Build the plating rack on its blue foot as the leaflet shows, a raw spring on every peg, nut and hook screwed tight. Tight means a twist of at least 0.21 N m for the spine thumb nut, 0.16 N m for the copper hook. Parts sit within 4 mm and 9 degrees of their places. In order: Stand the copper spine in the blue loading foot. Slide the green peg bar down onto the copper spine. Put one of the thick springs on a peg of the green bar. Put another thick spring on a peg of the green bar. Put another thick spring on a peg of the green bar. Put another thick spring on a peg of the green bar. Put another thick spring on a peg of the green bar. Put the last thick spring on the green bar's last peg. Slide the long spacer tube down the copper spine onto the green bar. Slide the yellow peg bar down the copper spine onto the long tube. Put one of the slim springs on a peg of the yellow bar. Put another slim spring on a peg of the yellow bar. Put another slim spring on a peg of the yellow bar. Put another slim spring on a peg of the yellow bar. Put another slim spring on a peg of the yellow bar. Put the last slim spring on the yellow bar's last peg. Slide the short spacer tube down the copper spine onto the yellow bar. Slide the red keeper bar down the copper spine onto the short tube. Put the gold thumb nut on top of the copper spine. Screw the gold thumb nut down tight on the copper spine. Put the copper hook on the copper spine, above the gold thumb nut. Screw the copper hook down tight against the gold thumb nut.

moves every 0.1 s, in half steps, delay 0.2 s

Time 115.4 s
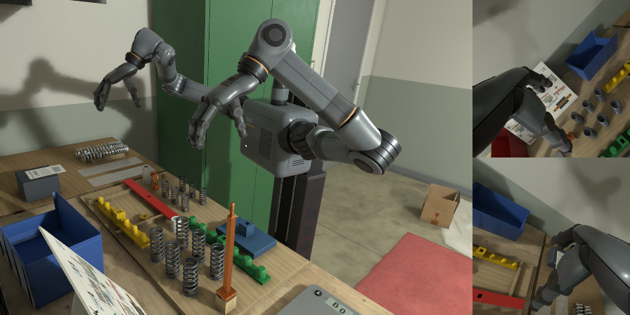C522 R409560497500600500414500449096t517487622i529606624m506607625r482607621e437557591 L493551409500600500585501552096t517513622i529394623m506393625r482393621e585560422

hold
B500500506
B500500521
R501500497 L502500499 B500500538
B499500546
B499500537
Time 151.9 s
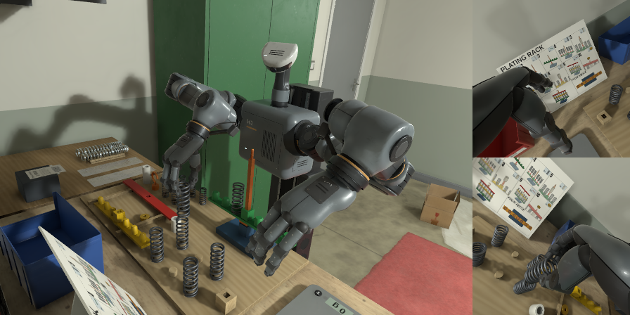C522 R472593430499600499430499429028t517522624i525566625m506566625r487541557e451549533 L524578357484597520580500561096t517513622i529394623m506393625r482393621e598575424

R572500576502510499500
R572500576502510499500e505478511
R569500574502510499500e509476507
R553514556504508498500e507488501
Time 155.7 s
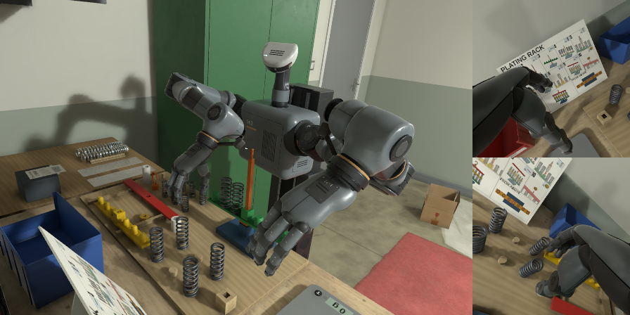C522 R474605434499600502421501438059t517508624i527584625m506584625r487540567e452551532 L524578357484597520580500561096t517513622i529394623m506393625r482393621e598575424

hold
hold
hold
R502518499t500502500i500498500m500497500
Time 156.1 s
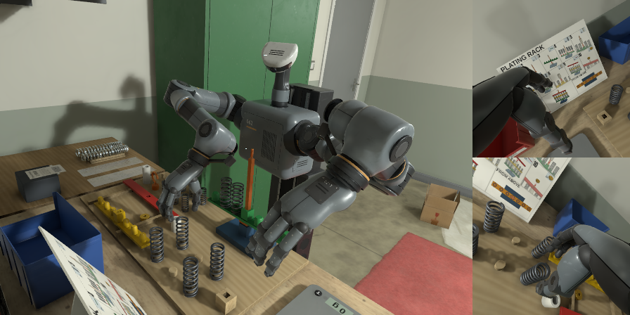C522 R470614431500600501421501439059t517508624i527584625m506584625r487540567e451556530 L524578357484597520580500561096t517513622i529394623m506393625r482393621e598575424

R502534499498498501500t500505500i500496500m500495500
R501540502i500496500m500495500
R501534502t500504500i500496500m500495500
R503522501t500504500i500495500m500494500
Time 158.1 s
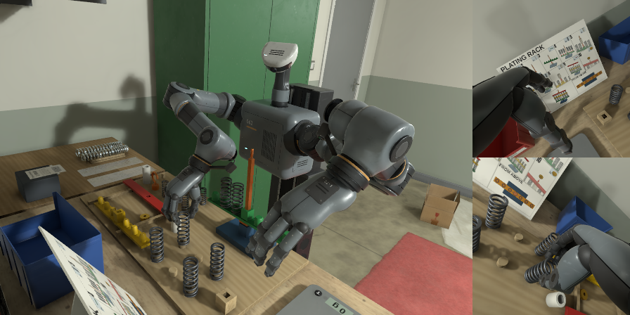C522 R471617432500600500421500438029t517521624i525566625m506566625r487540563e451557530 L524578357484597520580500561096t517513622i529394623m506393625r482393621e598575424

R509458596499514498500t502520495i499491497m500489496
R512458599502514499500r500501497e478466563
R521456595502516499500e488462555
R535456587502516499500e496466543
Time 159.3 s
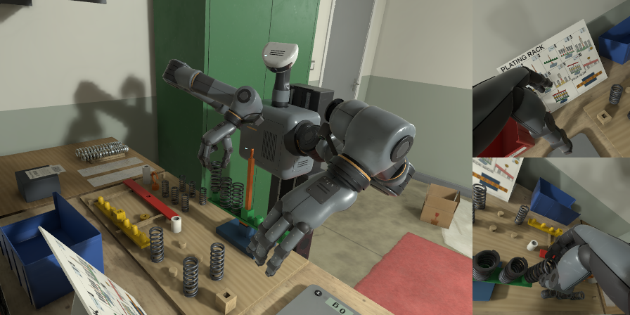C522 R490596470502600498408501460028t517522624i525566624m506566625r487542557e447540547 L524578357484597520580500561096t517513622i529394623m506393625r482393621e598575424

R502508499505502502500
R501520497508502503500
R503526497507502501500
R501530497
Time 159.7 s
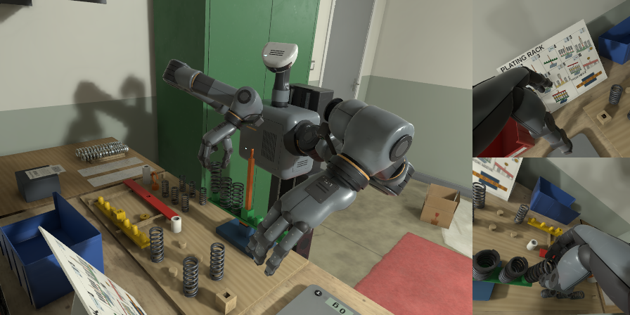C522 R490597470501600500408501461028t517522624i525566624m506566625r487542557e448540545 L524578357484597520580500561096t517513622i529394623m506393625r482393621e598575424

R500532500501500502500
R499530503
R499518503500500500500
hold
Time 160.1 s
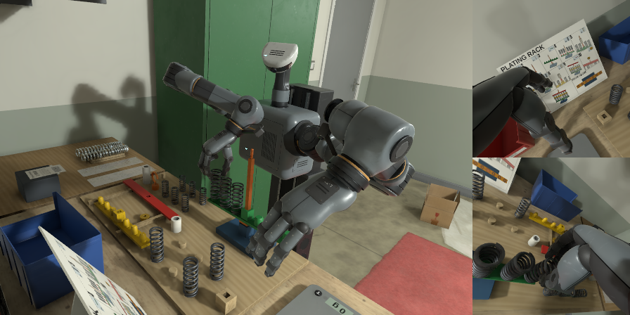C522 R490603470500600503408501462028t517522624i525566624m506566625r487542557e448542542 L524578357484597520580500561096t517513622i529394623m506393625r482393621e598575424

hold
Rt500510498i500496499m500494498
Rt499500500i500499500m500499500
Rt500499500i500501500m500501500
Rt500499500i500502500m500502500
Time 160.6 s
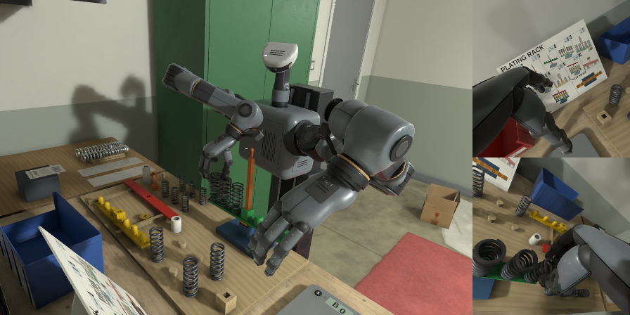C522 R490605470500600503408501462029t517521624i525566624m506566625r487542557e448543542 L524578357484597520580500561096t517513622i529394623m506393625r482393621e598575424

Rt501499500i500502500m500502500
R502494499t500498500i500503500m500503500
R499468498t500493500i501510500m500511499r500499504
R494444490501498502500t500488500i501514500m500515499r500498506
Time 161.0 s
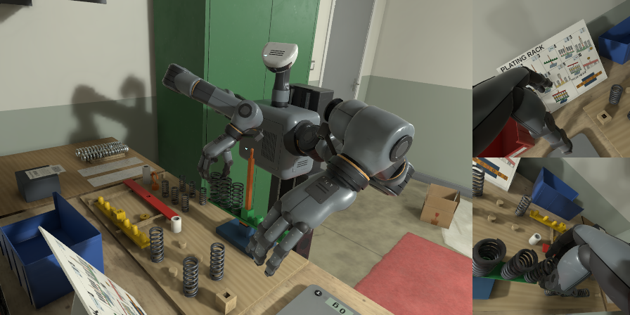C522 R490606470500600503408501462033t517519624i525569625m506569625r487542557e448543542 L524578357484597520580500561096t517513622i529394623m506393625r482393621e598575424

R475454460506488504500t500490500i501513500m500513499r500498507e512482497
R458476429511480506500t500495500r500499506
R447494412513478510500m500502500
R443508409513476510500
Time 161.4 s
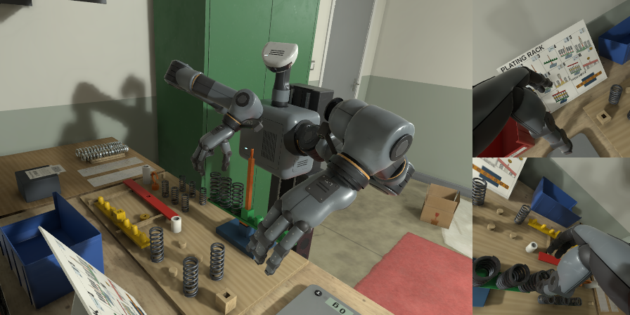C522 R486597464497600506410500456058t517509624i527583625m506584624r487540563e449540542 L524577358484597520580500561096t517513622i529394623m506393625r482393621e598575424

R443516409511474511500r500500501
R447524412511474511500e525522455
R448534415511476511500e529526454
R449540417509476511500e529534454
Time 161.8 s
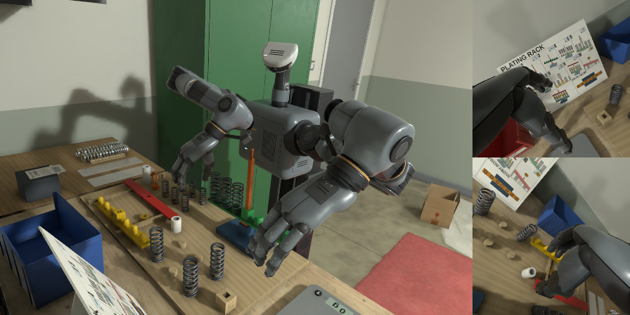C522 R474598444488598516419500441060t517508624i527584625m506585625r487540566e454544534 L524578357484597520579500561096t517513622i529394623m506393625r482393621e598575424

R450550419511474511500e531542453
R453554422511476511500e536548451
R459548430508478510500e538546454
R467540444506482509500
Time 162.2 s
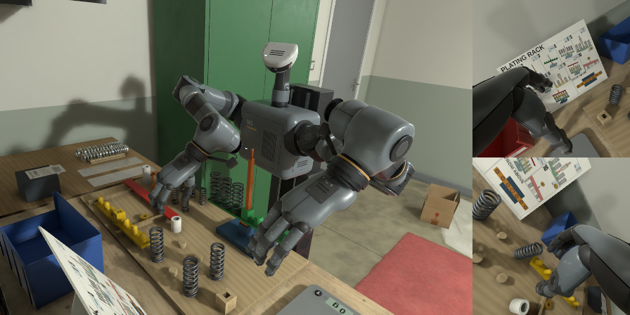C522 R463608426478595522431501427060t517508624i527584625m506585625r487540566e461551523 L524578357484597520579500561096t517513622i529394623m506393625r482393621e598575424

R481522469502490506500
R494508490499496503500
hold
hold
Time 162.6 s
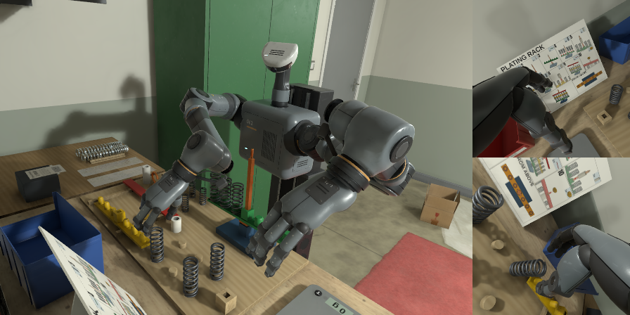C522 R457614417471593524439501421060t517508624i527584625m506585625r487540566e468560515 L524578357484597520580500561096t517513622i529394623m506393625r482393621e598575424

hold
hold
R500502500
R500502500
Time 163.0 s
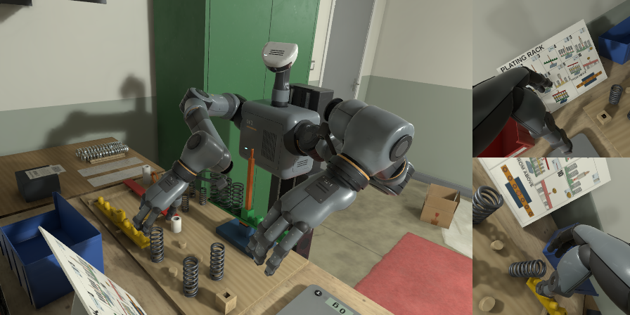C522 R457614417470593523439501420060t517508624i527584625m506585625r487540566e468560515 L524578357484597520580500561096t517513622i529394623m506393625r482393621e598575424

R500502500
hold
hold
hold
R500516500t500505500i500495500m500495500
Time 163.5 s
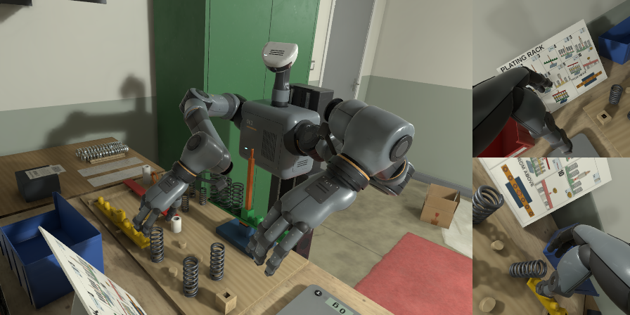C522 R457615416470593523439501420060t517508624i527584625m506585625r487540566e468560515 L524578357484597520580500561096t517513622i529394623m506393625r482393621e598575424

R499532503
R497538503i500495500m500495500
R496536502t500504500i500495500m500495500
R500522500t500504500i500495500m500495500
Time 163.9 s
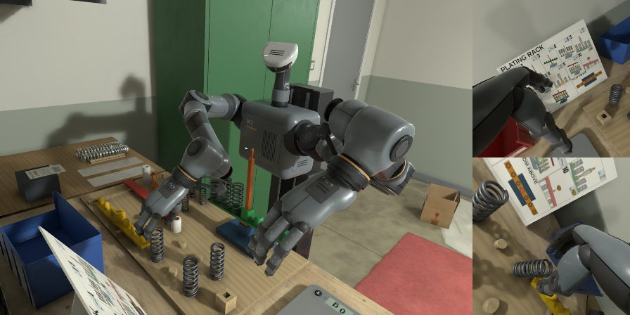C522 R457619417470593523439501420052t517512624i527580625m506580625r487540566e468562515 L524578357484597520580500561096t517513622i529394623m506393625r482393621e598575424

R500506500501500502500i500495500m500495500
Rt500504500i500495500m500495500
Rt500504500i500495500m500495500
Rt500504500i500495500m500495500
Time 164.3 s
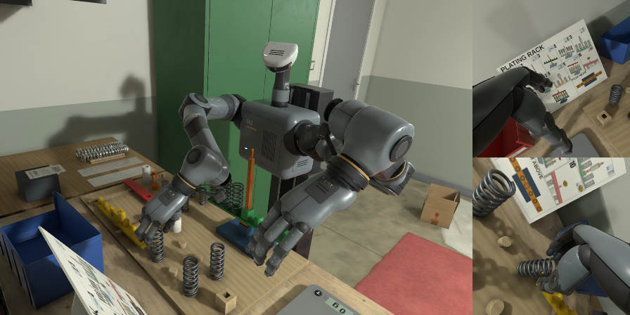C522 R456623417470592524440501420042t517516624i526575625m506575625r487540566e467564515 L524578357484597520580500561096t517513622i529394623m506393625r482393621e598575424

Rt500505500i500495500m500495500
Rt500505500i500495500m500495500
Rt499500500i500495500m500495500
Rt500504499i500498499m500498499
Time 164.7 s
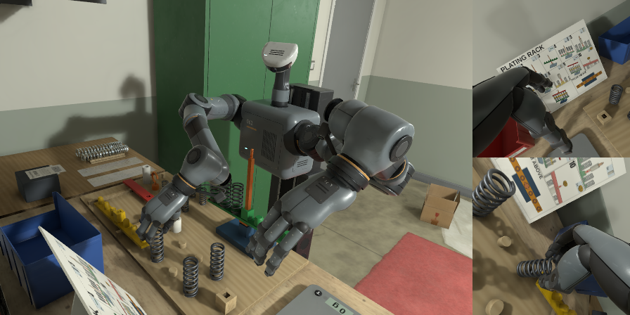C522 R456623417470592523440500420032t517520624i526569625m506569625r487540566e467564515 L524578357484597520580500561096t517513622i529394623m506393625r482393621e598575424

Rt501512497i500496498m500496498r500501498
Rt502520495i500494498m500494497r500500497
Rt501520495i499492498m500492497
R501498502i499490498m500491497r500500497
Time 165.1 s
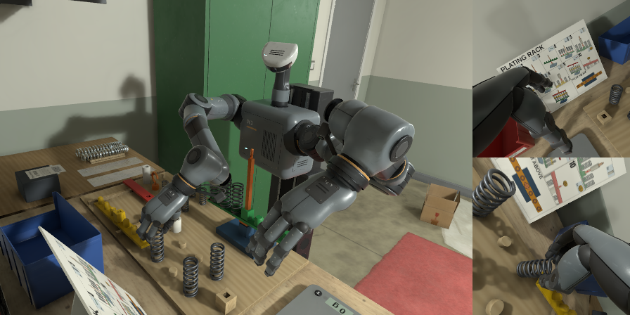C522 R456623417470592524440500420029t517522623i525568624m506568624r487540565e467564515 L524578357484597520580500561096t517513622i529394623m506393625r482393621e598575424

R499496503r500500497
hold
Rt502518496r500500497
hold
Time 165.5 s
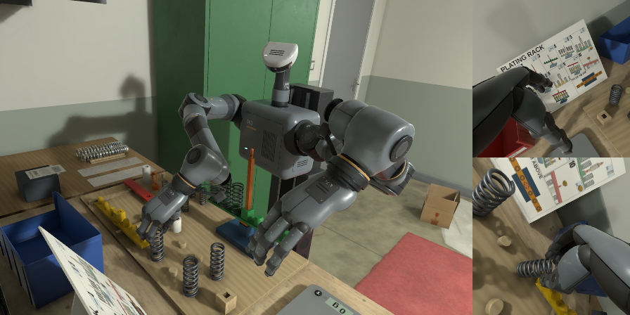C522 R456623417470592523439500420028t517523623i525568625m506568624r487540562e467564515 L524578357484597520580500561096t517513622i529394623m506393625r482393621e598575424

hold
R500488500r500501498
R502472499
R506450500
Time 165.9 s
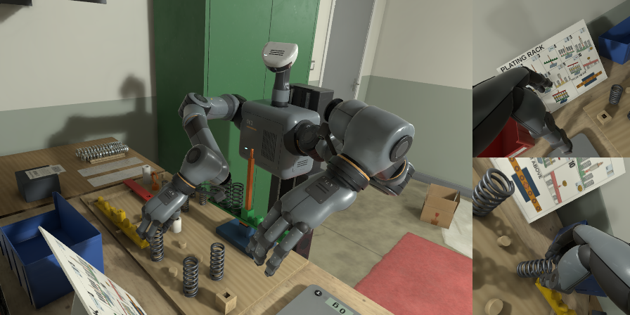C522 R456622417470592524440501420028t517523623i525568625m506568624r487540559e467564515 L524578357484597520580500561096t517513622i529394623m506393625r482393621e598575424

R514432497500498500500r500501499e512468502
R532422489499494498500e523462497
R551418482499492498500e536466492
R562420481500492500500e544472486
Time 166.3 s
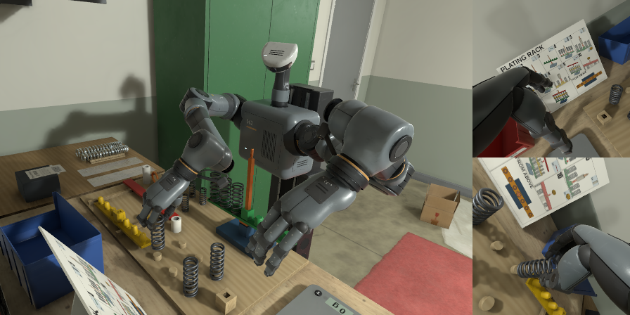C522 R458611416470592523440500420028t517523623i525568625m506568624r487542557e468560515 L524578357484597520580500561096t517513622i529394623m506393625r482393621e598575424

R567424484498492501500 L502500499
R576434495498490501500e527486493
R583444507500488500500e512496497
R587466523499490498500e500488504
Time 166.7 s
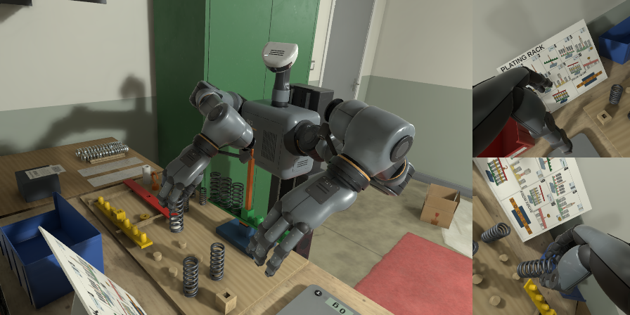C522 R472594412469593520446500416028t517523623i525568625m506568624r487542557e477553513 L524578357484597520580500561096t517513622i529394623m506393625r482393621e598575424

R590484537499492498500e494478511
R592498545500492500500e491480515
R591506547500490500500e493484509
R589510550499492498500e498488505
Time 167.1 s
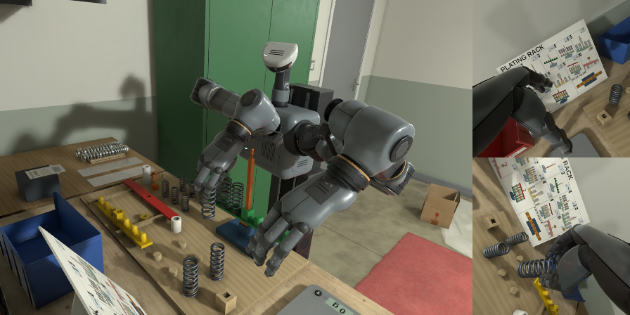C522 R492588418468593517452499412028t517523623i525568625m506568624r487542557e477550514 L524578357484597520580500561096t517513622i529394623m506393625r482393621e598575424

R588512551499492498500e503490503
R588512551500492500500
R584512548502492499500
R564522536502494499500
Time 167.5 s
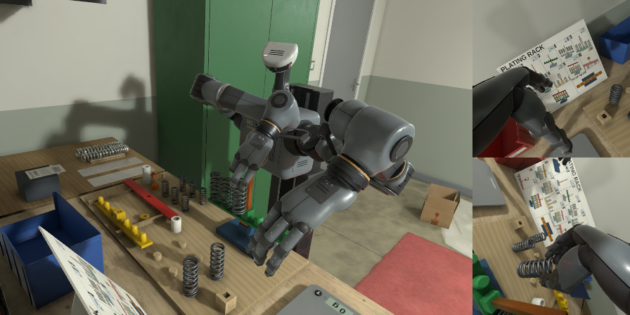C522 R511590429467593513459498409028t517523623i525568625m506568624r487542557e476547515 L524578357484597520580500561096t517513622i529394623m506393625r482393621e598575424

R539528521e505516491
R516522508e500518494
hold
hold
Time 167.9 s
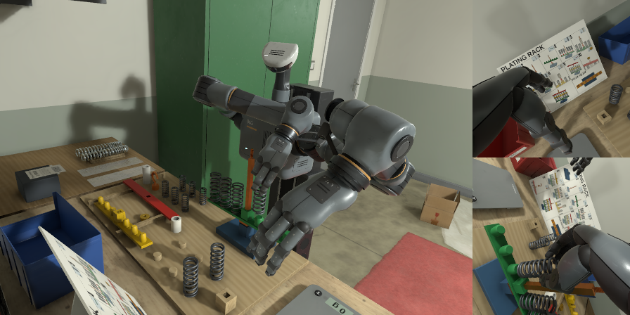C522 R523595436466593512462499407028t517523623i525568625m506568624r487542557e479548514 L524578357484597520580500561096t517513622i529394623m506393625r482393621e598575424

hold
R501508502498498496500
R502518499496498495500
R499524498497500497500
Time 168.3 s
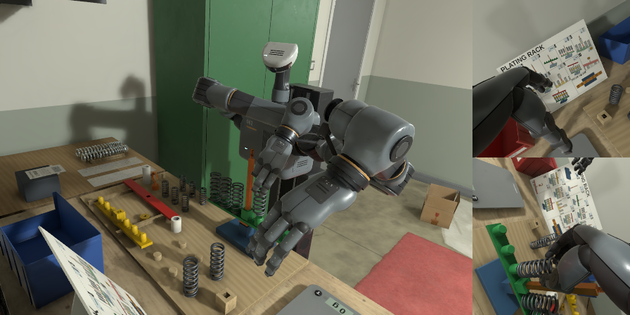C522 R523595436467594512462499407028t517523623i525568625m506568624r487542557e479549514 L524578357484597520580500561096t517513622i529394623m506393625r482393621e598575424

R500528500
R501530502
R501526502
R500516500
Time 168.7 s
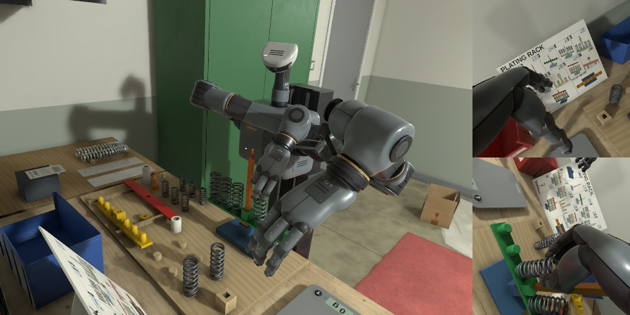C522 R524601436469594511462498407028t517523623i525568625m506568624r487542557e477552513 L524578357484597520580500561096t517513622i529394623m506393625r482393621e598575424

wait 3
Rt501509499i500495499m500495499
R500498500t499500500i500499500m500499500
Rt500499500i500501500m500501500
Rt500499500i500502500m500502500
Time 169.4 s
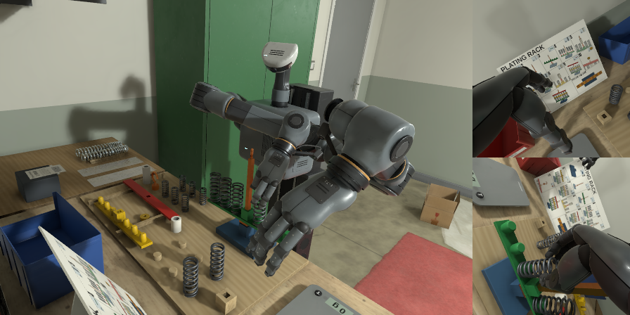C522 R524604436469594511462498407029t517522623i525568625m506568625r487542557e477553513 L524578357484597520580500561096t517513622i529394623m506393625r482393621e598575424

Rt500499500i500503500m500503500
R501494502t500498500i500503500m500503500
R500468500499500498500t500492500i501509500m500509500r500499504
R493442492t500488500i501514500m500514500r500499505
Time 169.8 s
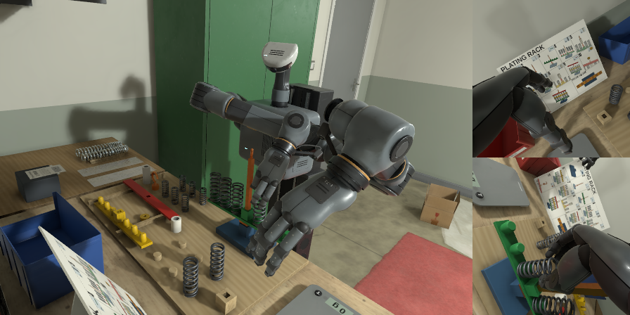C522 R523604436469594511462498407033t517520624i526570625m506570625r487542557e477553513 L524578357484597520580500561096t517513622i529394623m506393625r482393621e598575424

R468442470496496495500t500491500r500499505
R446454446493492492500r500499505e479492513
R432464433490490491500r500499505e477498512
R428470428490490491500e480506508
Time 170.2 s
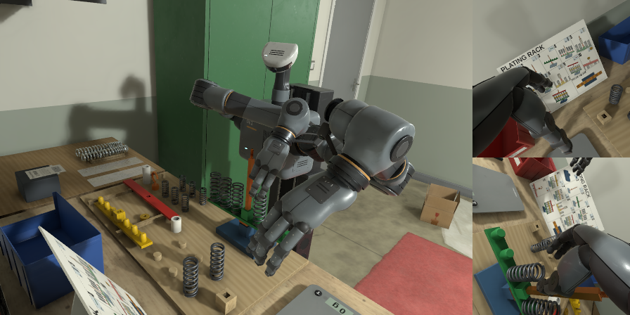C522 R521594433471595509464498407056t517510624i527583625m506583625r487541562e476551514 L524578357484597520580500561096t517513622i529394623m506393625r482393621e598575424

R428474428489488489500
R429478427487488490500
R429494427487488488500
R430514429487488488500
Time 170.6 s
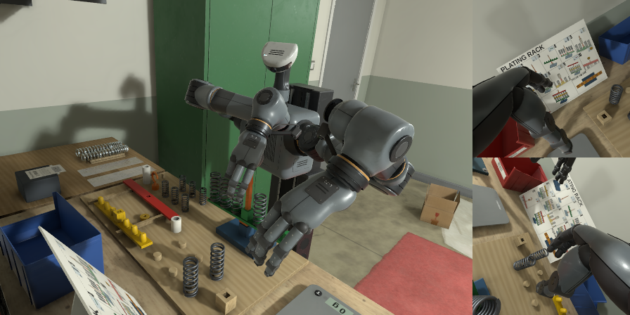C522 R508588419476597502470494405059t517509624i527585625m506585625r487540566e472552516 L524578357484597520580500561096t517513622i529394623m506393625r482393621e598575424

R437542435487486488500
R445568445487486488500e484550498
R457586457487488488500e480556499
R464592465487490490500e482560503
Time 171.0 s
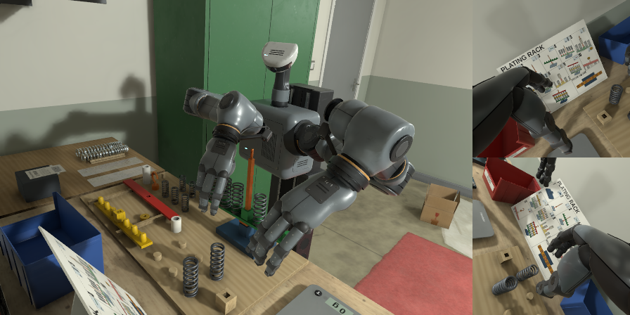C522 R492590401486599491479488403059t517509624i527585625m506585625r487540566e470559514 L524578357484597520580500561096t517513622i529394623m506393625r482393621e598575424

R472584473488490492500e487556501
R478572479491492493500e494548500
R488542487
R498514496
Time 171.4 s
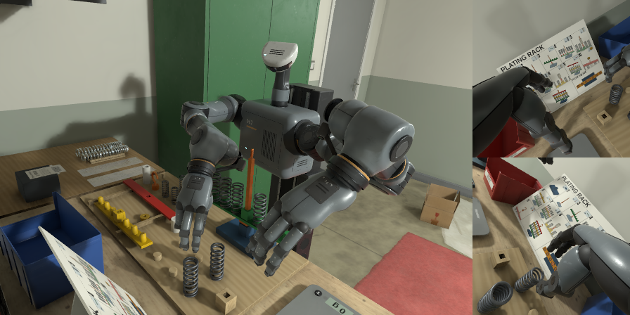C522 R484608393495598482486481403059t517509624i527585625m506585625r487540566e467571514 L524578357484597520580500561096t517513622i529394623m506393625r482393621e598575424

hold
hold
R500518500t500503500i500498500m500497500
R499536498t500505500i500496500m500495500
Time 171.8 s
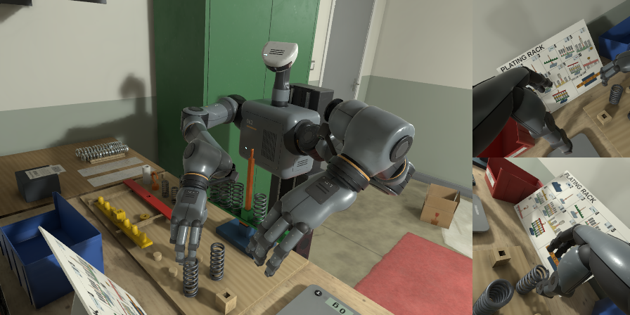C522 R482614391497598480487479403059t517509624i527585625m506585625r487540566e467575514 L524578357484597520580500561096t517513622i529394623m506393625r482393621e598575424

R499542498t500505500i500495500m500495500
R500538500t500504500i500495500m500495500
R501524502t500504500i500495500m500494500
Rt500504500i500495500m500494500
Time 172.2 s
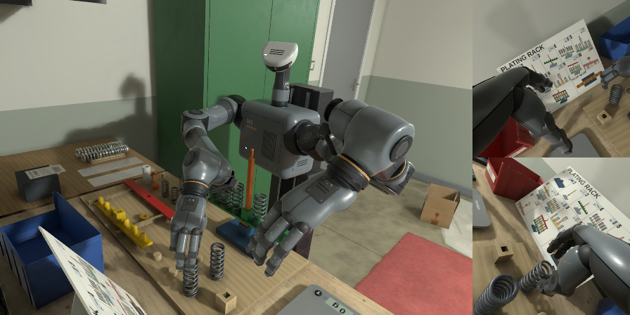C522 R482620391497598480487479403052t517513624i527581625m506581625r487540566e468578514 L524578357484597520580500561096t517513622i529394623m506393625r482393621e598575424

Rt500504500i500495500m500494500
Rt500504500i499495500m500494500
Rt500504500i499494500m500494500
Rt500504500i499494500m500494500
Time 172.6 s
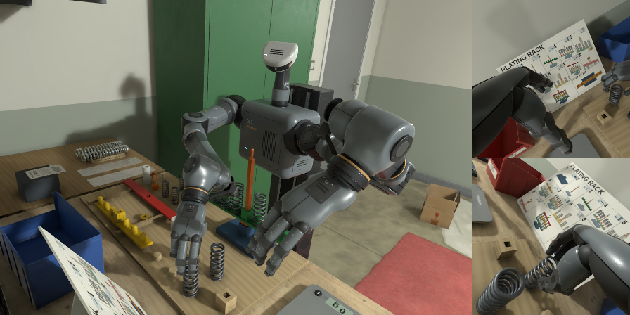C522 R482623391497598480487479403041t517517624i526575625m506574625r487540566e467580514 L524578357484597520580500561096t517513622i529394623m506393625r482393621e598575424

Rt500505500i499494500m500494500
Rt500500499i499494500m500499500
Rt500504499i500498499m500497498
Rt501512497i500496498m500494497r500501498
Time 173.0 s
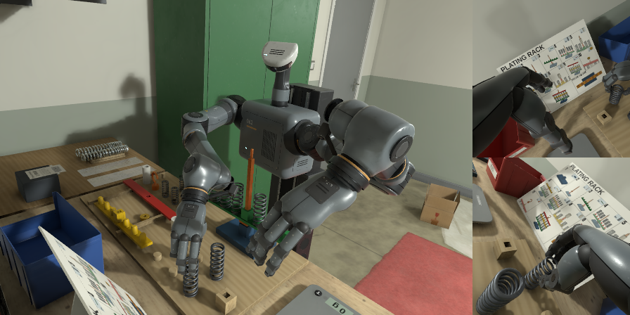C522 R482623391497598480487479403032t517520624i525569625m506568625r487540566e467580514 L524578357484597520580500561096t517513622i529394623m506393625r482393621e598575424

R500498500t501516497i500495498r500500497
R500488500
R503472501m500494498r500500497
R503448503i500494499r500500497
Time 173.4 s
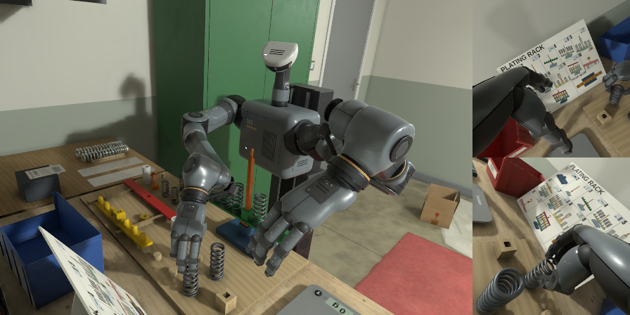C522 R482623391497598480487479403030t517521623i525567624m506567624r487541565e468580514 L524578357484597520580500561096t517513622i529394623m506393625r482393621e598575424

R509426507m500493498r500500497e493460505
R519410516499498498500t501516497i499493499m500492498r500500497e487452510
R531404524t502518496i499492498m500492497e484450515
R541406531m500491497r500501497e488454513
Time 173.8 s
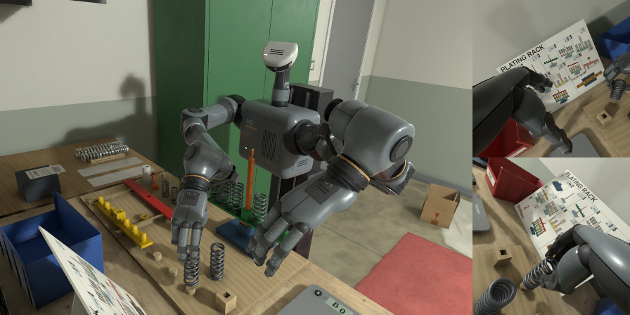C522 R483612391497598479487479403029t517521623i525567625m506567624r487540561e467574514 L524578357484597520580500561096t517513622i529394623m506393625r482393621e598574424

R552412537500500500500t502518496e489456515
R565430547e489458515
R574450554499500498500r500501499
R581472560
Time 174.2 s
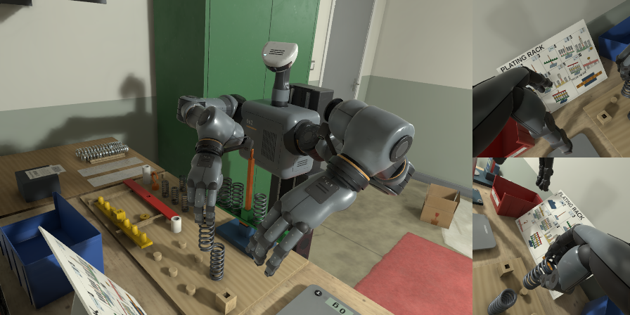C522 R492592398498598479488479403029t517522623i525567625m506567625r487541558e464564517 L524578357484597520580500561096t517513622i529394623m506393625r482393621e598575424

R584488563
R587498564e496488506
R587506564500500500500e501488502
R585520560e506494498
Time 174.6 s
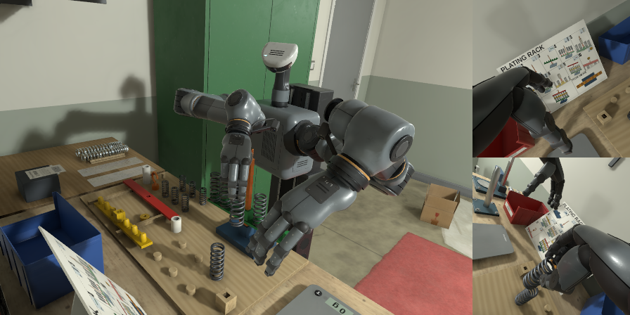C522 R509585411499597478488478403029t517522623i525567625m506567625r487542557e461559520 L524578357484597520580500561096t517513622i529394623m506393625r482393621e598575424

R579532556499500498500
R558540541
R534542525
R515528511
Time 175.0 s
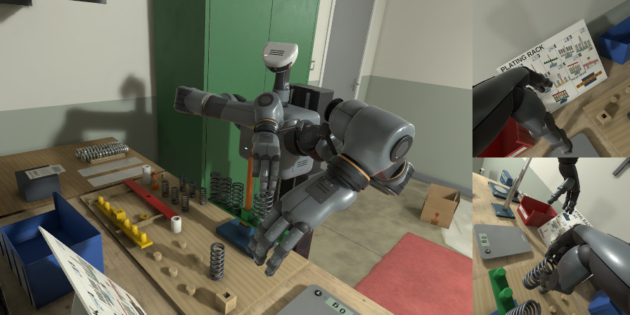C522 R527589424499597477487477404029t517522623i525567625m506567625r487542557e461558520 L524578357484597520580500561096t517513622i529394623m506393625r482393621e598575424

R504508505502500499500
R501500502
hold
R500500500
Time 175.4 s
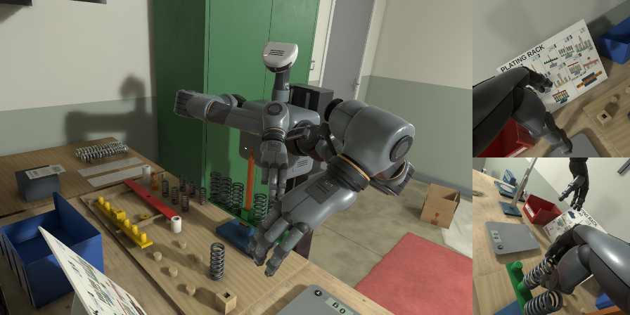C522 R532595428500597477487477404029t517522623i525567625m506567625r487542557e462561519 L524578357484597520580500561096t517513622i529394623m506393625r482393621e598575424

R502508499501500502500
R503518497
R501524497503500501500
R500528500
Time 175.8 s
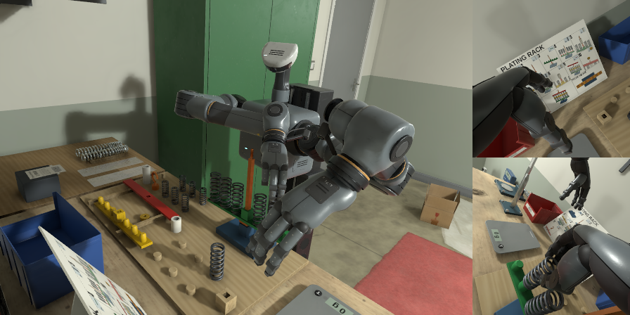C522 R532596428499597478487478403029t517522623i525567625m506567625r487542557e462561519 L524578357484597520580500561096t517513622i529394623m506393625r482393621e598575424

R500530500
R501528502e501508497
R501518502e498502501
hold
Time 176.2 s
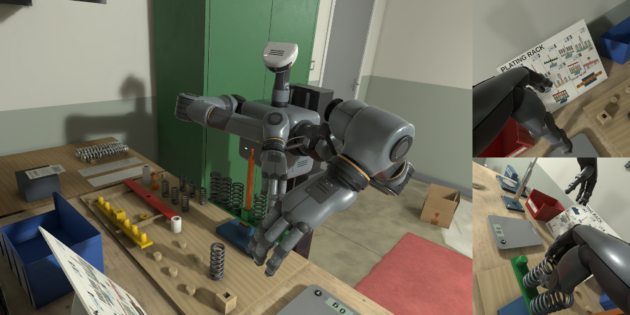C522 R532603427499598479487479403029t517522623i525567625m506567625r487542557e462564518 L524578357484597520580500561096t517513622i529394623m506393625r482393621e598575424

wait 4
R500500500t501509499i500496499m500496499
Rt499500500i500499500m500499500
Rt500499500i500501500m500501500
Rt500499500i500502500m500502500
